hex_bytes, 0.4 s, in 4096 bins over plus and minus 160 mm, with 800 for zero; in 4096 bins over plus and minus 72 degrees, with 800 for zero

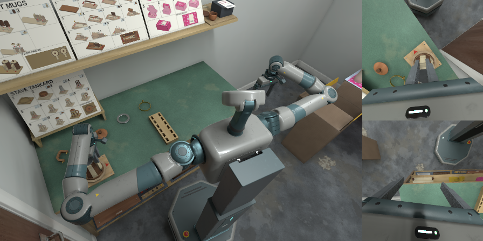R 563 930 962, 0 100 0, -91 0 -41, 128. L -405 1052 551, -1 100 0, 7 0 -100, 21. Base. Camera 1226, 4 78 62, 100 -6 0

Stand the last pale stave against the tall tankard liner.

8008008008008008000007DF7FE85E7F87FF7F9FFA800800800
